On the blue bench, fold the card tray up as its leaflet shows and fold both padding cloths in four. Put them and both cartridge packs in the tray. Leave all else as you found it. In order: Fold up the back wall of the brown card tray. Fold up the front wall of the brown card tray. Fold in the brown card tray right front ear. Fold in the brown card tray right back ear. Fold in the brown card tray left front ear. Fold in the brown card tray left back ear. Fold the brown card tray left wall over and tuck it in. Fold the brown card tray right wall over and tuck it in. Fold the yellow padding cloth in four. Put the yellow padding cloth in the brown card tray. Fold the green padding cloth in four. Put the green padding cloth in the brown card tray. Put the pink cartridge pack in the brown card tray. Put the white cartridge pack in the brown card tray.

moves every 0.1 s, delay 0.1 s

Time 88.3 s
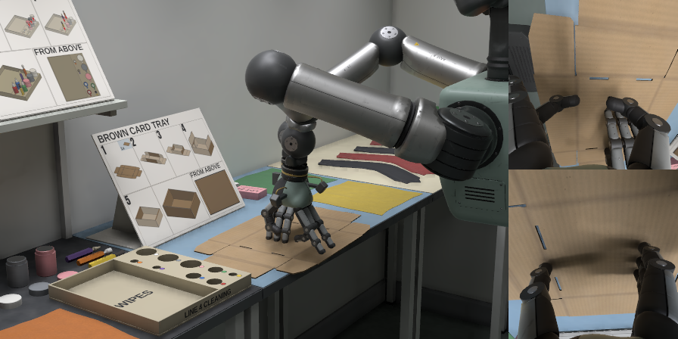C515 R523662717500600500444500417126t500425645i523574647m500574647r477573647e584554744 L519656681488599508417485554036t500527629i523399630m500474630r477399630e509554613

L530506480507500511500
L527510482508500513500
Ri500501499 L523512486508500513500
L517513490507500512500e506505534
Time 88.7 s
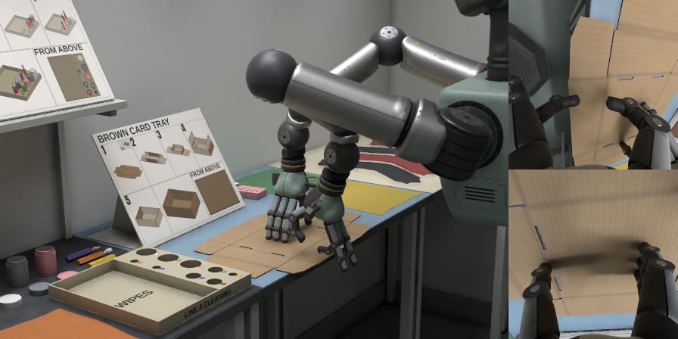C515 R523662716500600500444500417126t500425645i523574647m500574646r477573647e584554744 L531659673470593519422464551036t500527629i523399630m500474630r477399630e509554613

L511514494506501509500e509503534
L506515496504500506500e508507529
Rt500500499 L501513499503500505500e504510520
L498510502502500504500
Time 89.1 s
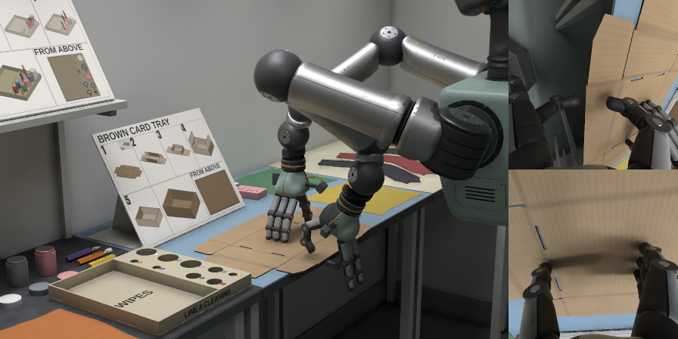C515 R523662717500600500444500417126t500425645i523574646m500574646r477574646e584554744 L535666671459587527427451548036t500527629i523399630m500474630r477399630e513556628

L495505504
Rt500499500m500500501 L492502505
Rr500501500 L490500506
L491498506
